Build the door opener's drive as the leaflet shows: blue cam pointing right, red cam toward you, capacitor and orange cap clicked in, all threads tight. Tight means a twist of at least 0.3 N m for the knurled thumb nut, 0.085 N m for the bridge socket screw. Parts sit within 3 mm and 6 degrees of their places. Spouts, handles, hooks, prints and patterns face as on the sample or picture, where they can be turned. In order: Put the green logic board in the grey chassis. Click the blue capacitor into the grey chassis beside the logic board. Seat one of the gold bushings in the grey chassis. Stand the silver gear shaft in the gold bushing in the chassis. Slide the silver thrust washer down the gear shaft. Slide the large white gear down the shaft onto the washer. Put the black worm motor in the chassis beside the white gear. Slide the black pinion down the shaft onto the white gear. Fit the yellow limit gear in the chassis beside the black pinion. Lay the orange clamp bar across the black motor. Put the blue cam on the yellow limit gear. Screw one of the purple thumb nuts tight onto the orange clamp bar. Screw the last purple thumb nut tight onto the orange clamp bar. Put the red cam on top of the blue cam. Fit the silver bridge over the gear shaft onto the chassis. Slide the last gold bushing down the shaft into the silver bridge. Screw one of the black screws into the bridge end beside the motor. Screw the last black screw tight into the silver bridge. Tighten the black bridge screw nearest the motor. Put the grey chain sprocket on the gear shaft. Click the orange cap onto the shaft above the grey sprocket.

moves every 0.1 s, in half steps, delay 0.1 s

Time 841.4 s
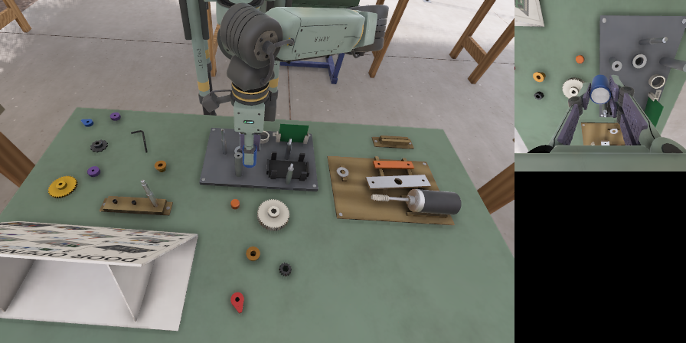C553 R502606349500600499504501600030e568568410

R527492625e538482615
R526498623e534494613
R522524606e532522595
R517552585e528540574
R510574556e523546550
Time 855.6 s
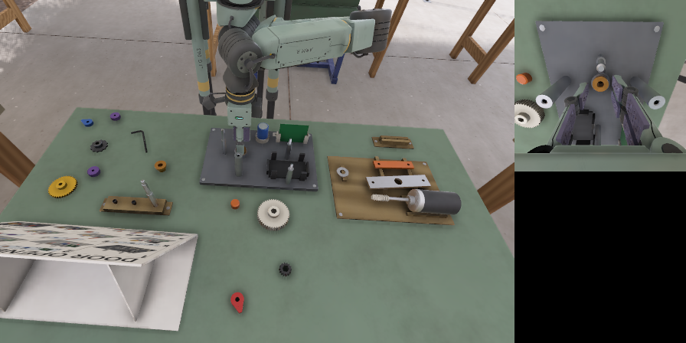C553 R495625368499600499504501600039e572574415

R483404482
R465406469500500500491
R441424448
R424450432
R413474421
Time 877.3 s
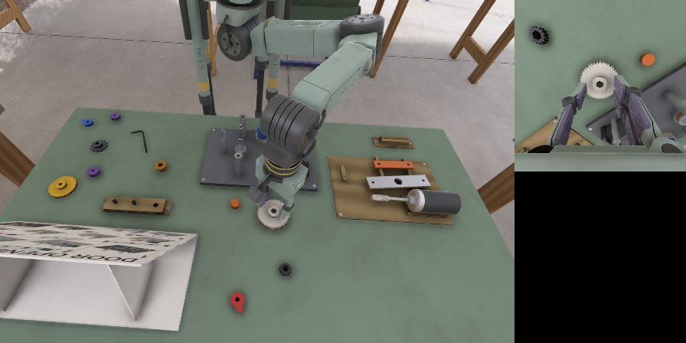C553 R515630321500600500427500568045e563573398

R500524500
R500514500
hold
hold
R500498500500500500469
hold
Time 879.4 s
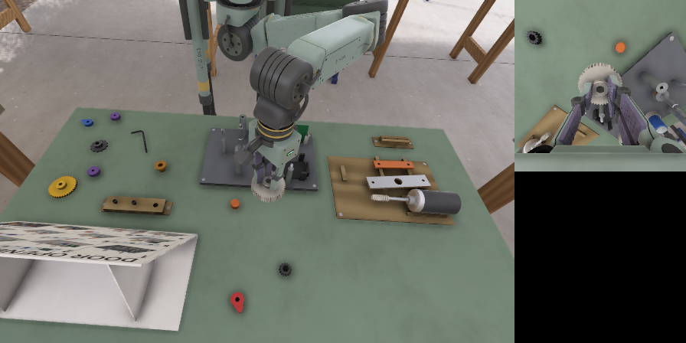C553 R509611335500600499436501577024e565563406

R452428601502516501500
R451428603502516501500
R450434601502516501500
R454460598504516502500
R462492584504514502500
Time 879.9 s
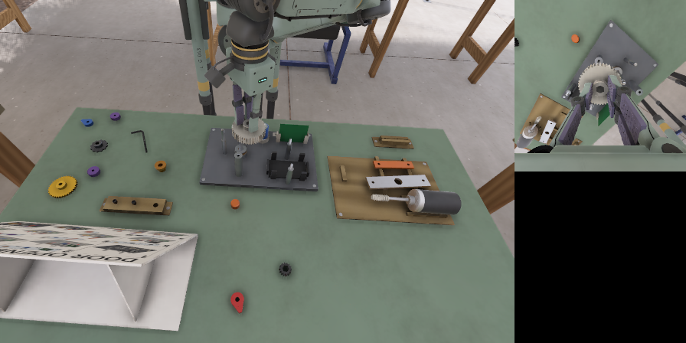C553 R499595359500600498446501584024e566556416

R477522551504510502500
R488534523502506501500
R496526505
R498512499
R500502500
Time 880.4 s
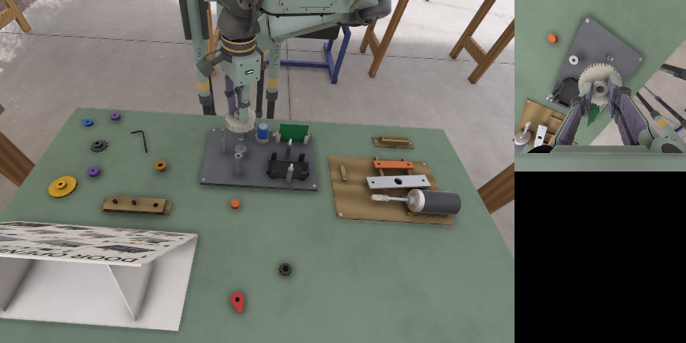C553 R494600368500600500452500587024e568557418

hold
R500502500
R500514500500498500500
R500526500
R500532500
R500532500
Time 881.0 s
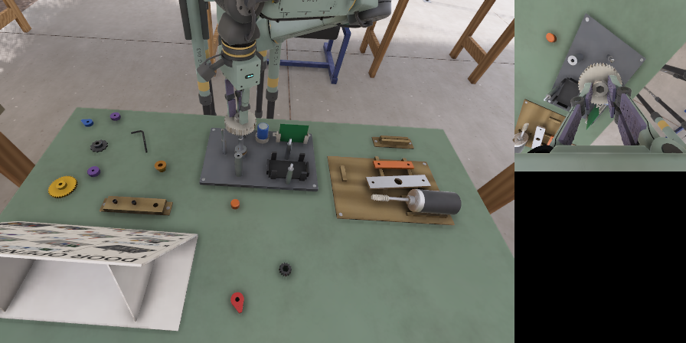C553 R494604368500600500451500587024e568559418

R500520500
hold
R500500500
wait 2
R500500500
R500502500
R500506500
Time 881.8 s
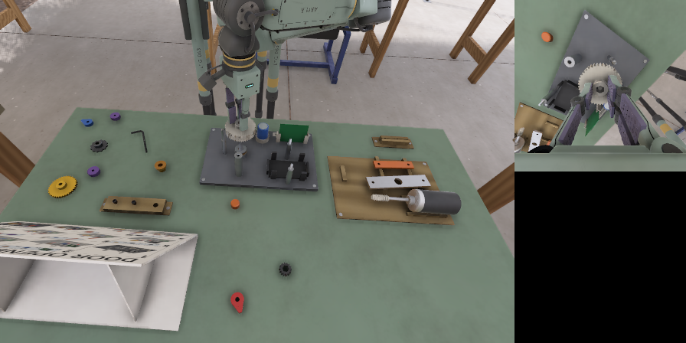C553 R494607368500600500451500587024e569560418

R500508500
R500510500
R500512500
R500512500
R500510500
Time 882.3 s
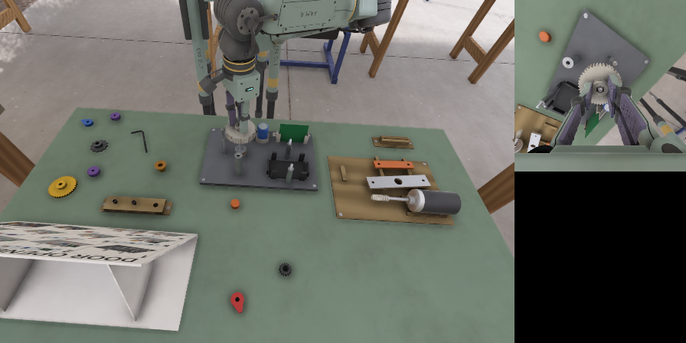C553 R494610368500600500451500587024e569561418

R500510500
R500512500
R500512500
R500510500
R500510500
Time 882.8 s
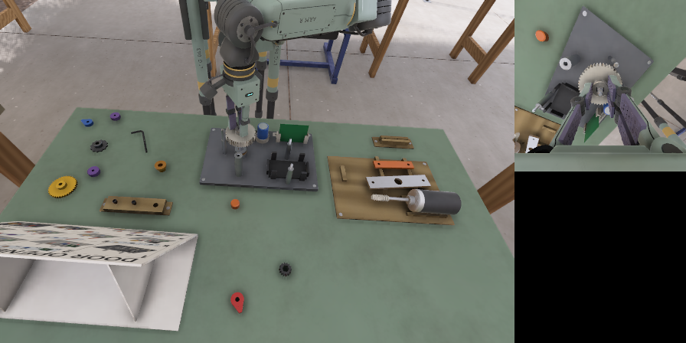C553 R494613368500600500451500587024e570562418

R500512500
R500512500
R500512500
R500510500
R500510500
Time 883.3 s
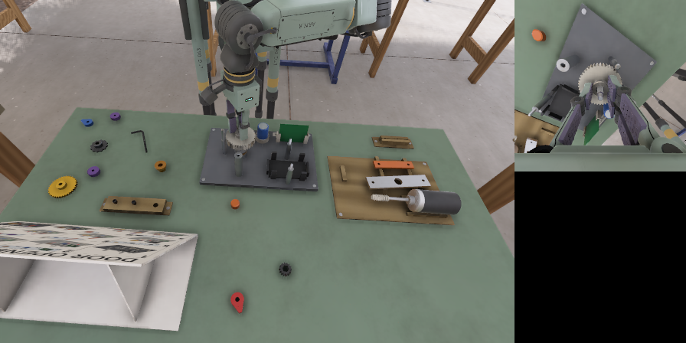C553 R494616368500600500451500587024e570563417

R500510500
R500510500
R500510500
R500512500
R500512500
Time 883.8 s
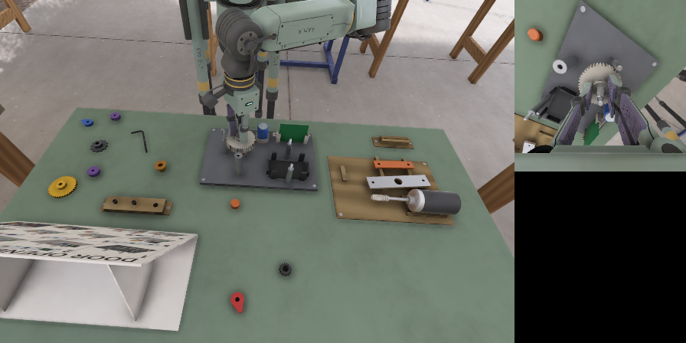C553 R494619368500600500451500587024e570565417

R500512500
R500510500
R500510500
R500512500
R500512500
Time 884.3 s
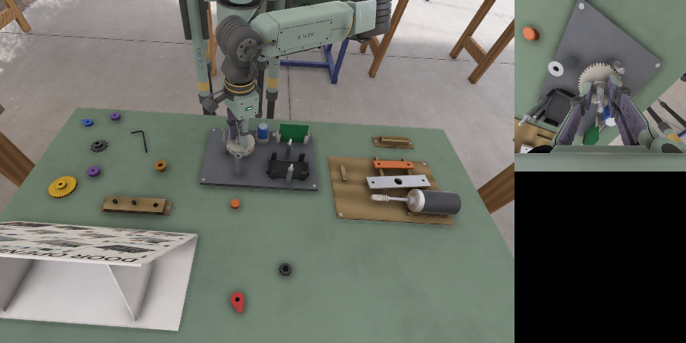C553 R494621368500600500451500587024e571565417

R500510500
R500510500
hold
hold
hold
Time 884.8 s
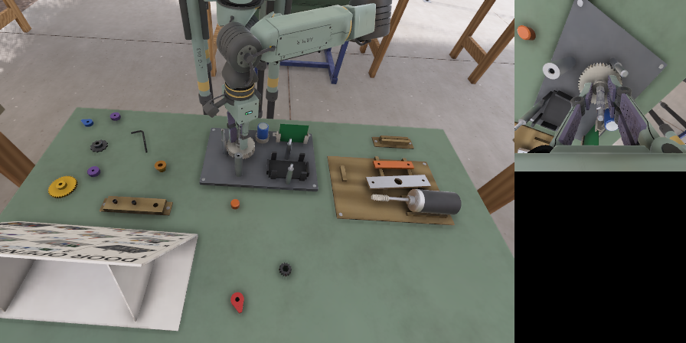C553 R494624368500600500451500587024e571566416

R500500500500500500510
hold
hold
hold
hold
hold
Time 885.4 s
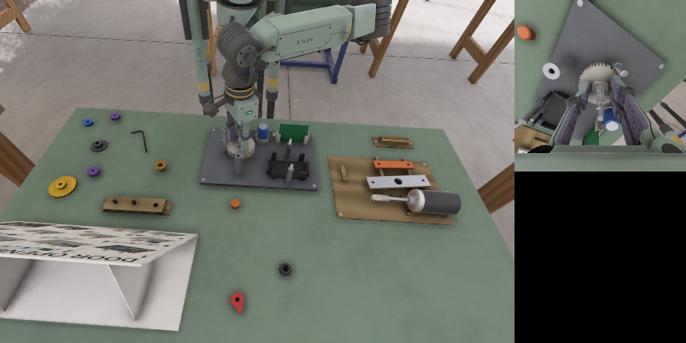C553 R494624368500600500451500587034e571566416

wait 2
R499478502500498500500
R500452500500494500500
R503420499500486500500
R510404496500482500500
R538400487500478500500
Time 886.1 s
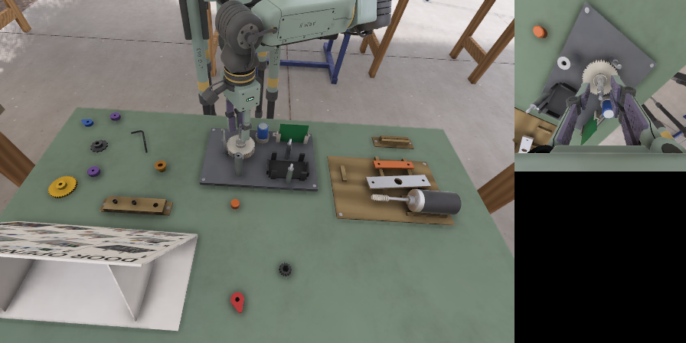C553 R495613368499600500445500584034e570562418

R569414479500476500540
R598450471500474500540
R618486464500474500540
R626508461501476498540
R628514461501476498540
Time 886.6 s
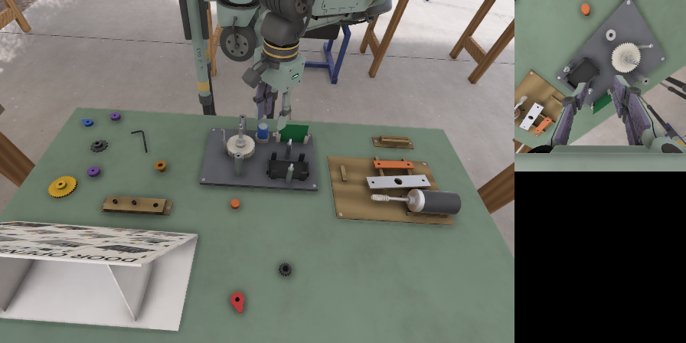C553 R520599360499600500427500569053e573561430

R628516461501474498540
R631516460501474498540
R628516461501476498540
R628516461499476497540
R627516463499474497532
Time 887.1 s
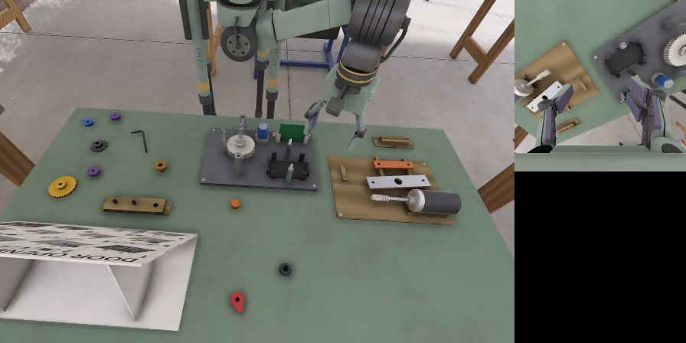C553 R552602349499600500414499551097e575566433

R628516461499474497500
R628518461499474497500
R629518460499476497500
R629516460499476497500
R629516460499474497500
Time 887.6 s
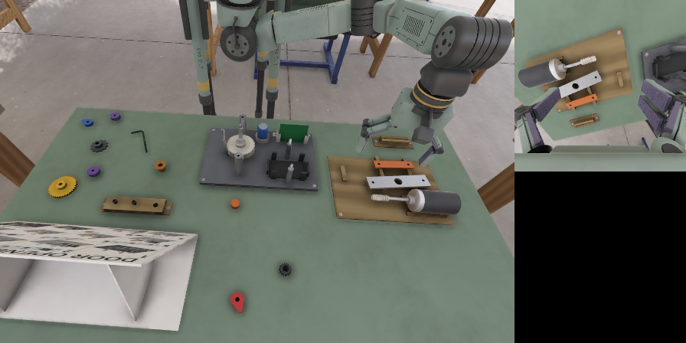C553 R585606339499600500405499531120e575569425

R626520461499474497500
R624528462500476496500
R602544468500478496500
R580560474500480496500
R547560485500486496500
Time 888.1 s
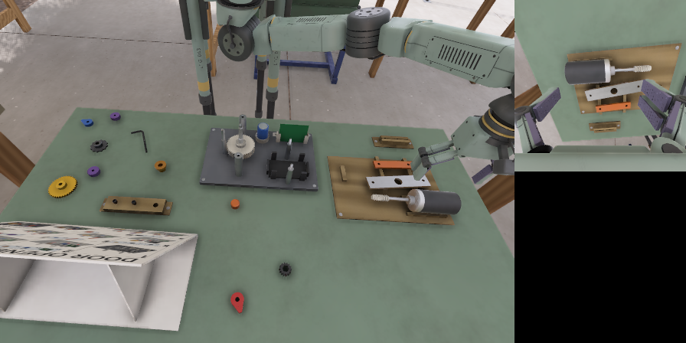C553 R610613331498600501401498512120e570572409

R520550493499492497500
R505528498
hold
hold
hold
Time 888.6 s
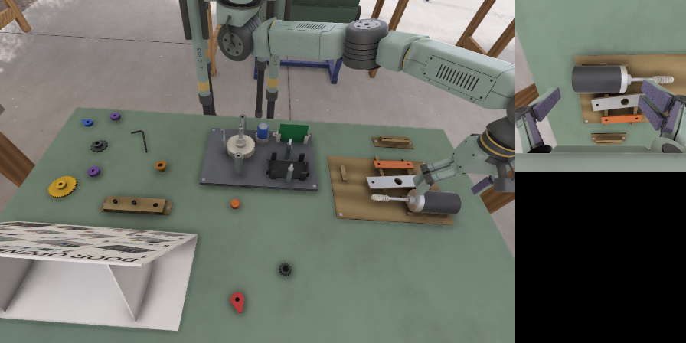C553 R614622329499600500400499507120e569577406

R501520498499500497500
R502538496
R501544498
R501532498
R500518500
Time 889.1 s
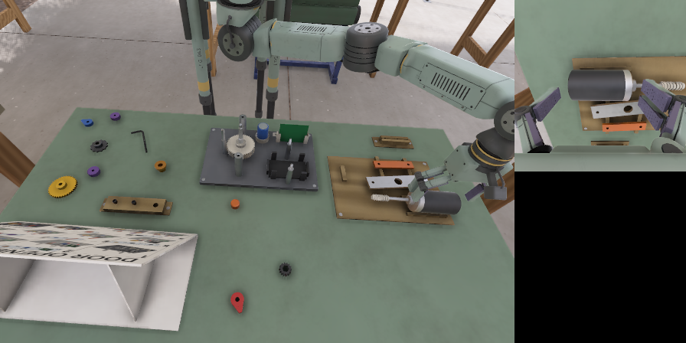C553 R615629329501600500400501507120e571581407

hold
hold
R500500500500500500469
hold
hold
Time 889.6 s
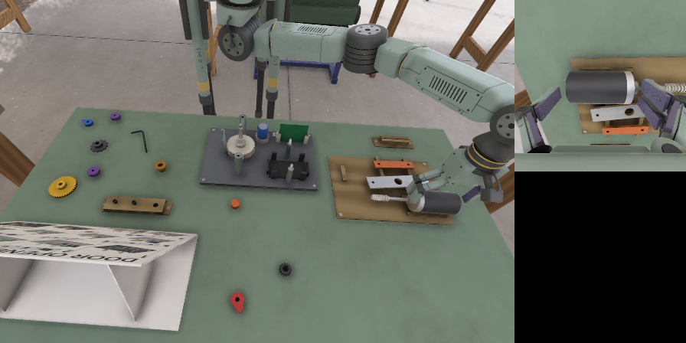C553 R615630329501600500400501507113e571581408

hold
hold
hold
hold
hold
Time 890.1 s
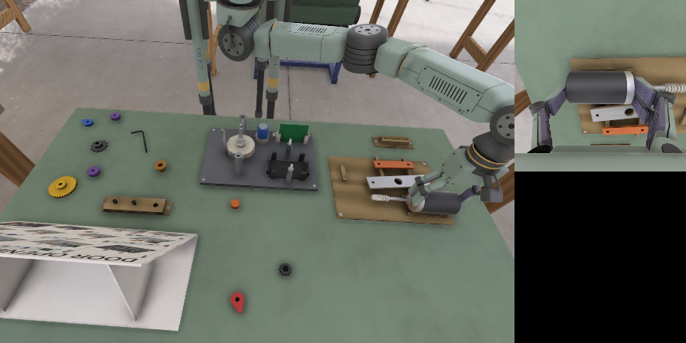C553 R614630329500600500400500507100e571581408

hold
hold
R500482500
R495462502
R469442507
R437432517
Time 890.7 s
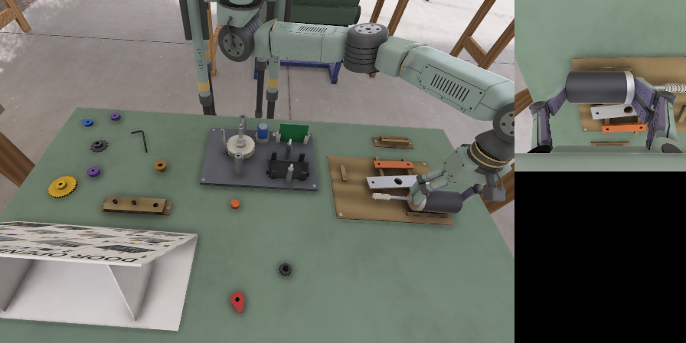C553 R613625329501600500400501507100e571579409

R407434527500500500500
R392446532
R382456534
R378462534
R380462535501498503500
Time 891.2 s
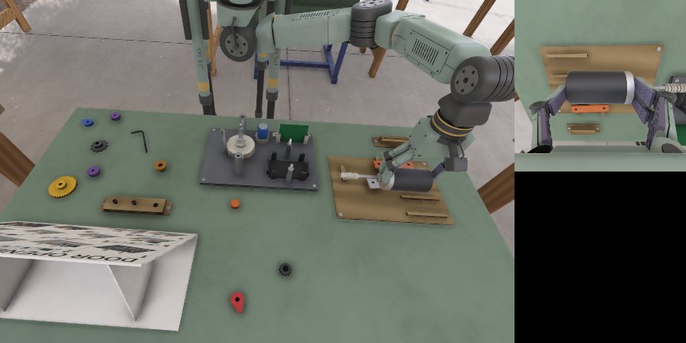C553 R585614337502600500400502507100e576571426

R382462534
R383462532
R377462532
R381462533
R381464533
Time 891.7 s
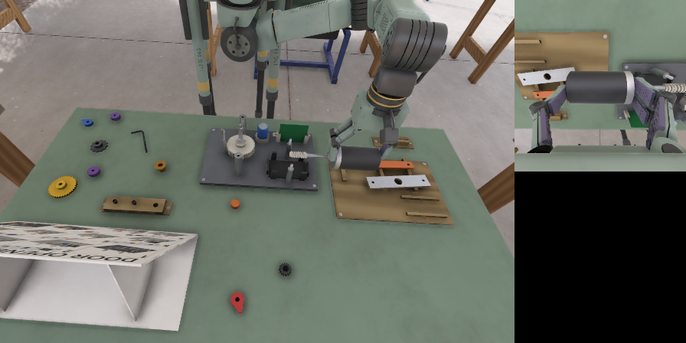C553 R558608345501600500400501506100e575566432

R378466534499498502500
R383474532
R398498528
R420522521
R454536512
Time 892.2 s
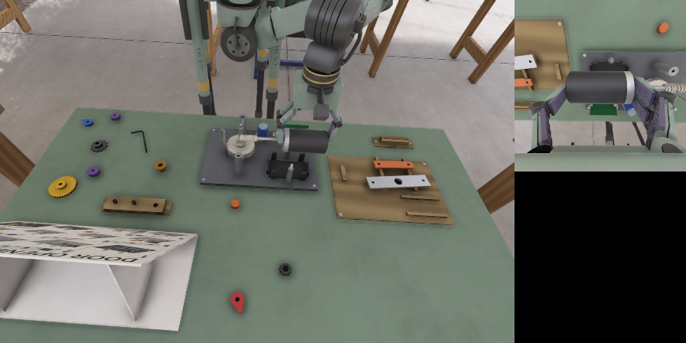C553 R530605354501600500400501505100e573559432

R483532504
R497516501
R500500500
hold
hold
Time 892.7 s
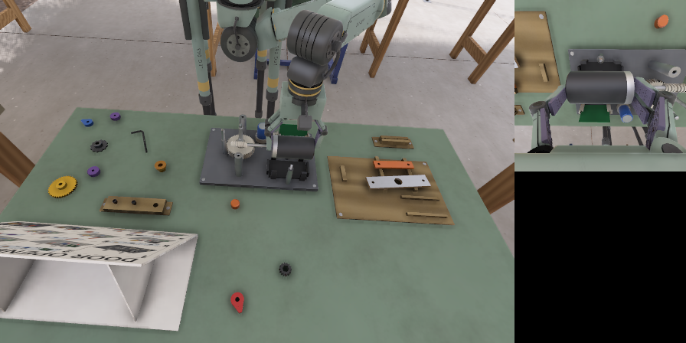C553 R526612355501600500400501505100e574562431

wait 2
R499504502499498502500e503512497
R499516502
R499528502
R500530500
R499528502
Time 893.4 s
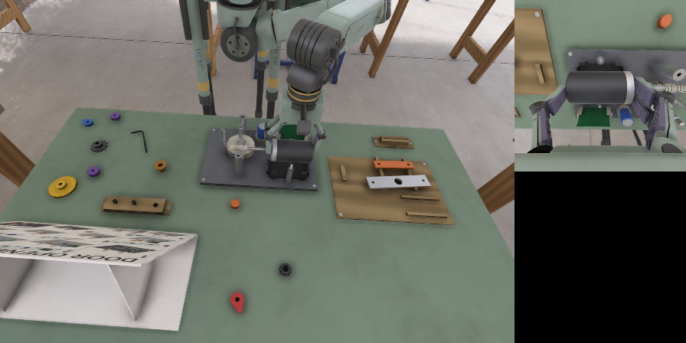C553 R526616355500600499400500504100e575565431

R500520500
R499508502
hold
hold
hold
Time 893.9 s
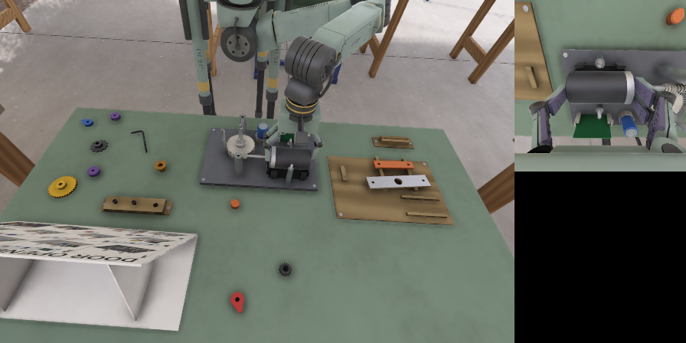C553 R526622355500600500400500504100e576567431

hold
hold
R502492501
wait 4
R497492501
hold
R497496501
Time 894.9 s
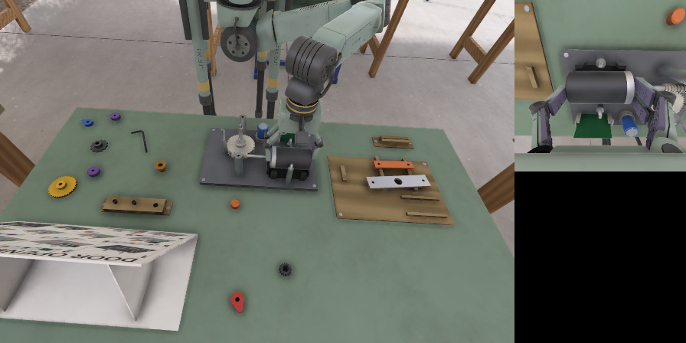C553 R527622355500600500400500504100e576567431

R500502500
R500506500
R499504502
R499504502
R499504502
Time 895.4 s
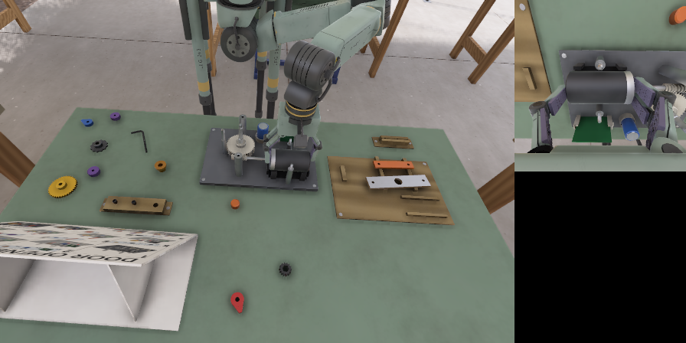C553 R526625355500600500400500504100e576568431

R500504500
R500502500
hold
hold
R500492500
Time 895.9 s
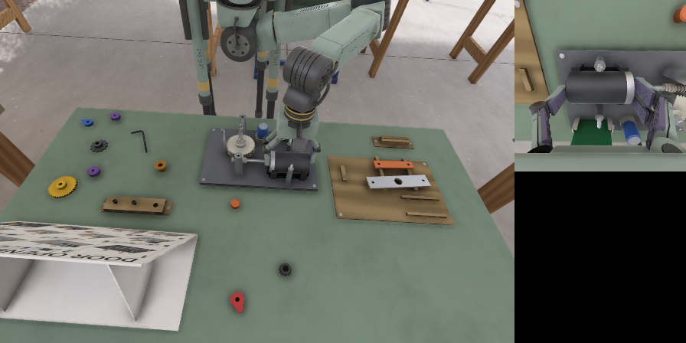C553 R526627355500600500400500504100e576569430

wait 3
R499500502500500500510
R499500502500500500509
hold
R500500500
hold
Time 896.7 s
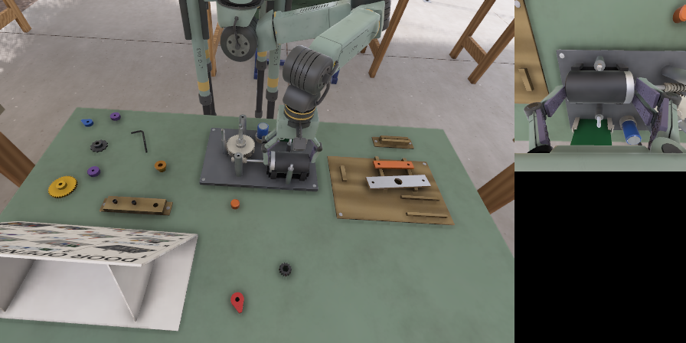C553 R526627355500600500400500504109e576569430

hold
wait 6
R500482500500502500500
R500462494500506500500
R498440473500514500500
R497434449502522501460
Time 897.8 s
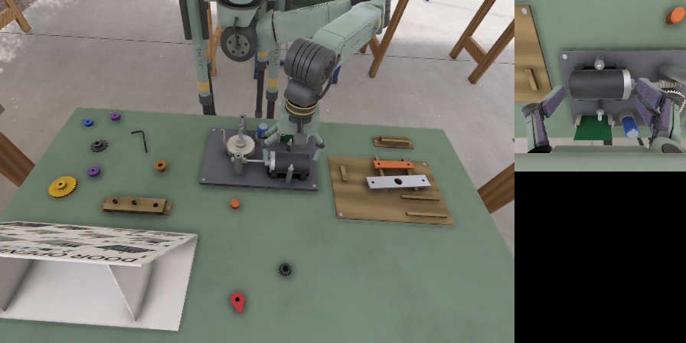C553 R526620353500600500400500509109e575566429

R493456415502528501460
R493488391500530500460
R492514378500530500460
R492522378498530499460
R493526379498530499460
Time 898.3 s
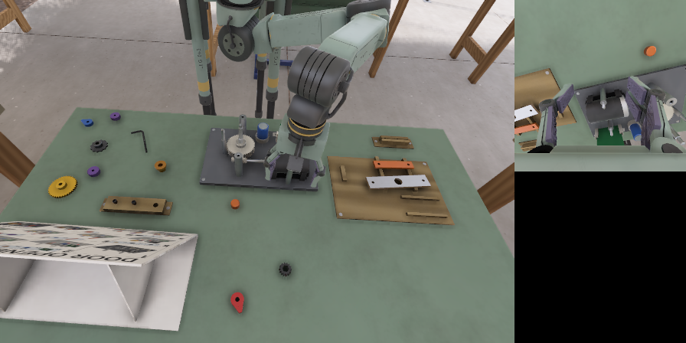C553 R524616329499600501405499531081e568567411

R493528379498530499466
R493530379498530499500
R493532380498530499500
R493536396496528498500
R495542412496526498500
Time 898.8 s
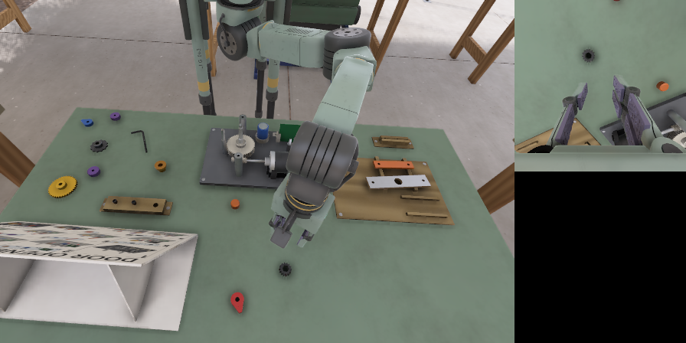C553 R522623299499600502417498555043e552574385

R497546445496518498500
R499540476
R500524494498502499500
R501510498
hold
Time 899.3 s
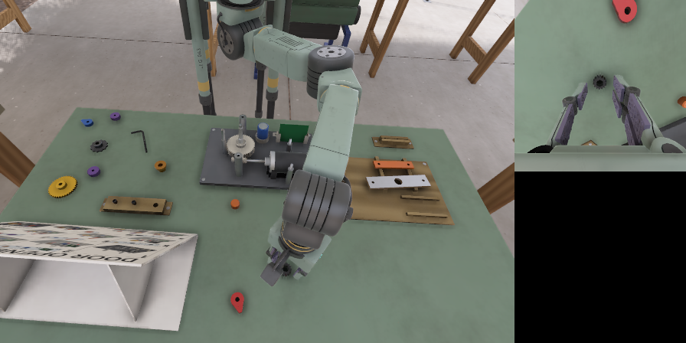C553 R521631289499600501423499564043e543580376

hold
R500516500498500499500
R501530498
R501534498
R501526498
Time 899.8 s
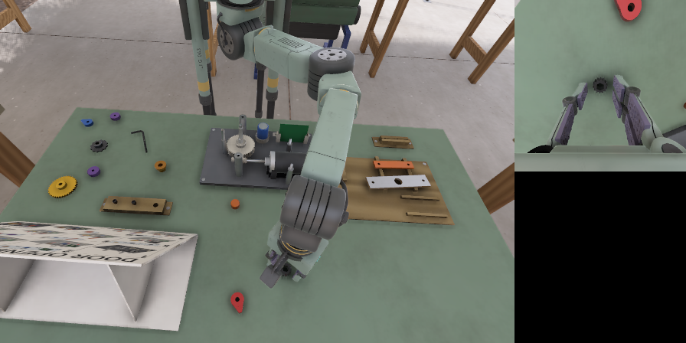C553 R521635289500600500423500564043e544581376

R500514500
hold
hold
R500500500500500500469
hold
hold
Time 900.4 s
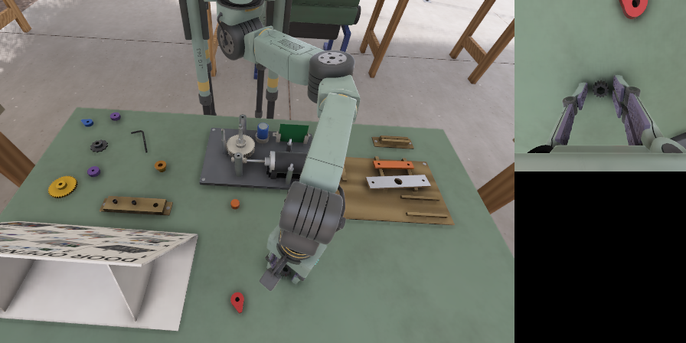C553 R521638289500600500423500564038e544583376

hold
hold
hold
hold
hold
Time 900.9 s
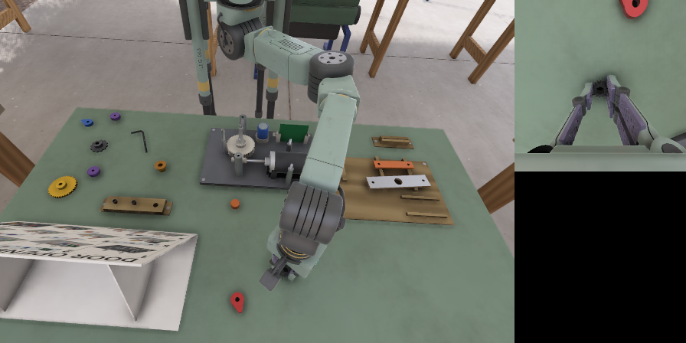C553 R521638289500600500423500564022e544583376

hold
hold
R498480506500502500500
R493458517500504500500
R484442543498508499500
R477442573500512500500
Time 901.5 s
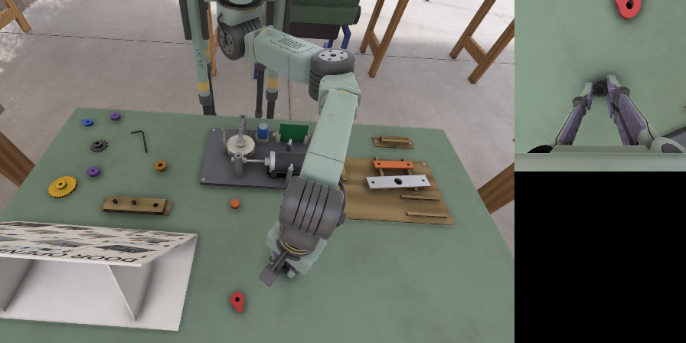C553 R520632291500600500424500565021e547579379

R467446597502514501500
R463450608502514501500
R461452612502514501500
R460454613504516502500
R460452615504516502500
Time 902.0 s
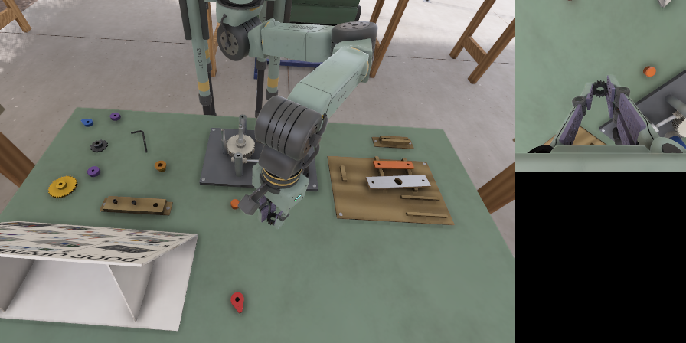C553 R512619317501600498433502574021e560570395

R458454613504514502500
R458454613502514501500e525480551
R460454613502516501500
R460452613504516502500
R461456612504514502500
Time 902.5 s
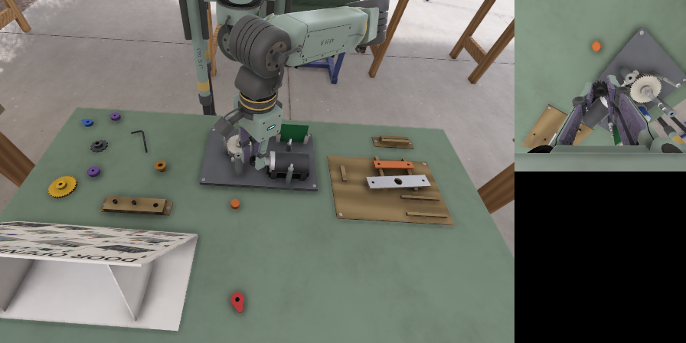C553 R502607346500600498444502583021e566564409

R461466607502514501500
R466482594502512501500
R480506559504508502500
R491524527504504502500
R497522507
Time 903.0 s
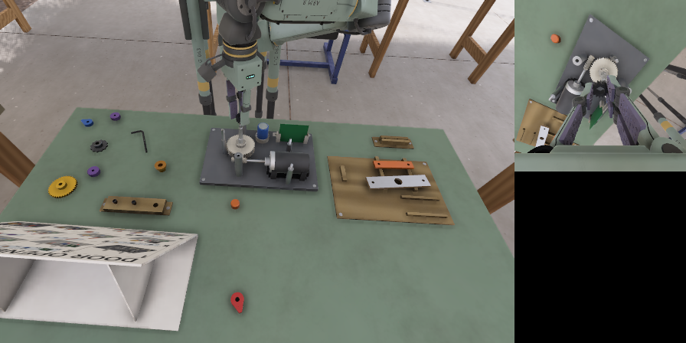C553 R495603368500600499452501588021e569562416

R497510503
hold
hold
R501514498
R501526498501500503500
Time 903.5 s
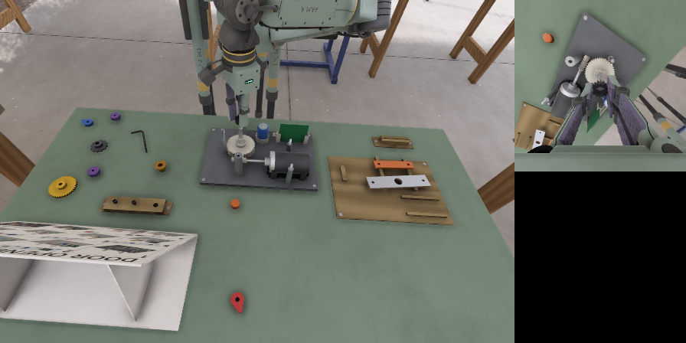C553 R495605368500600500453500588021e569563416

R501534498
R500532500
R500522500
hold
hold
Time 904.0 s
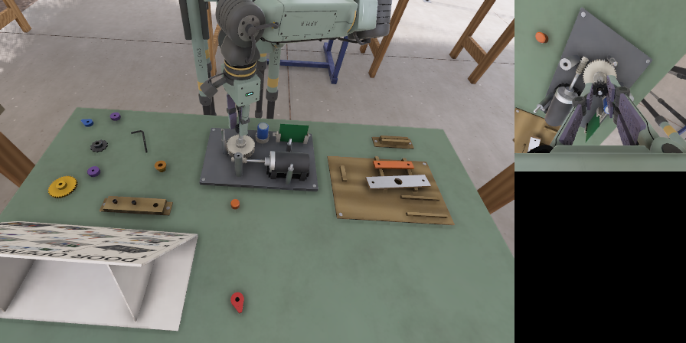C553 R495612368499600500453499588021e571566416

R500500500
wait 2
R499502502499500502500
R499506502
R499510502
R500512500
R500512500
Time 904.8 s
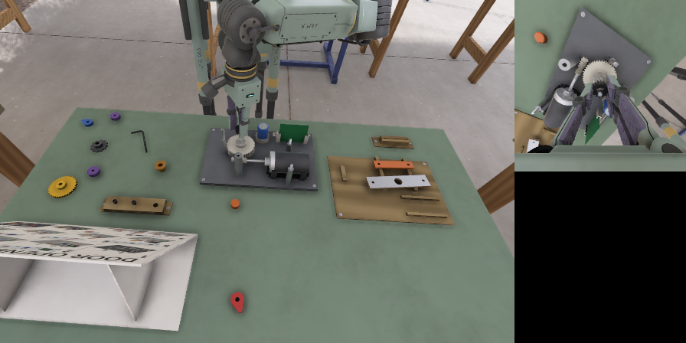C553 R495613368498600500453499588021e571568416

R500512500
R500510500
R500512500
R500512500
R500512500
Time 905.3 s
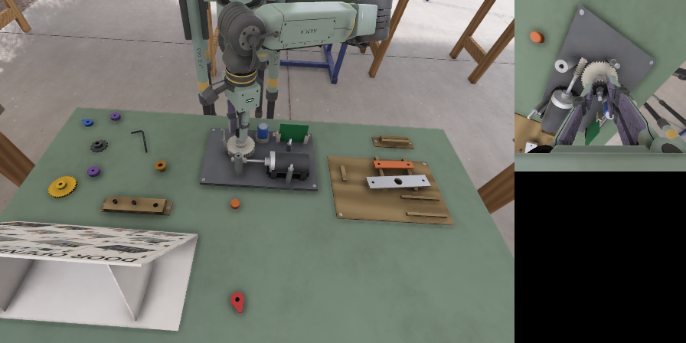C553 R495617368498600500453499588021e572569416

R500512500
R500512500
R500510500
R500510500
R500512500
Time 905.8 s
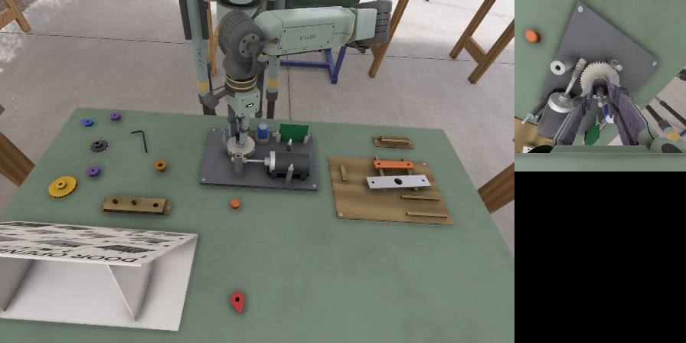C553 R495620368498600500453499588021e572570416

R500512500
R500512500
hold
hold
hold
